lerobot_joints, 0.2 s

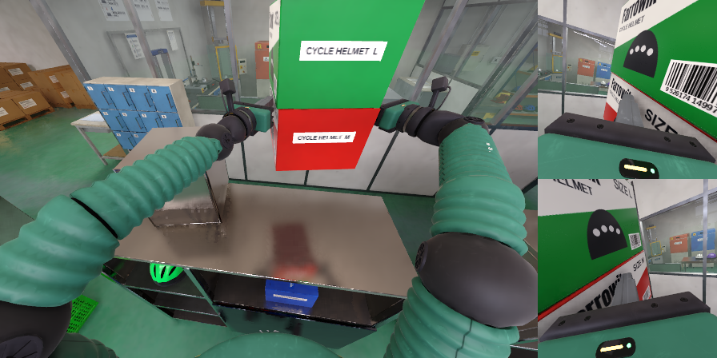R joints 6 21 -31 71 -80 -67 91, 682 -265 1764, 85 53 0, 53 -85 0, 0. L joints 47 13 72 89 9 -3 -21, 668 -4 1768, 91 -41 0, -41 -91 -1, 0. Torso joints 951. Base. Head 0 41. Camera 121 -3 1946, 75 0 -66, 0 -100 0
{"right_j1.pos": 6.0, "right_j2.pos": 20.9, "right_j3.pos": -30.6, "right_j4.pos": 71.0, "right_j5.pos": -80.0, "right_j6.pos": -66.8, "right_j7.pos": 90.7, "right_grip.pos": 0, "left_j1.pos": 46.7, "left_j2.pos": 12.8, "left_j3.pos": 71.8, "left_j4.pos": 88.9, "left_j5.pos": 8.8, "left_j6.pos": -3.2, "left_j7.pos": -21.5, "left_grip.pos": 0, "t1.pos": 950.9, "forward.pos": 0.0, "left.pos": 0.0, "turn_left.pos": 0.0, "pan.pos": 0.1, "tilt.pos": 41.2}

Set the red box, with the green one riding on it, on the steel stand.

{"right_j1.pos": 1.3, "right_j2.pos": 18.8, "right_j3.pos": -28.7, "right_j4.pos": 73.2, "right_j5.pos": -80.2, "right_j6.pos": -63.4, "right_j7.pos": 89.6, "right_grip.pos": 0, "left_j1.pos": 58.4, "left_j2.pos": 16.8, "left_j3.pos": 84.1, "left_j4.pos": 89.8, "left_j5.pos": 5.2, "left_j6.pos": -2.3, "left_j7.pos": -22.5, "left_grip.pos": 0, "t1.pos": 951.2, "forward.pos": 0.0, "left.pos": 0.1, "turn_left.pos": 0.0, "pan.pos": 0.1, "tilt.pos": 41.2}
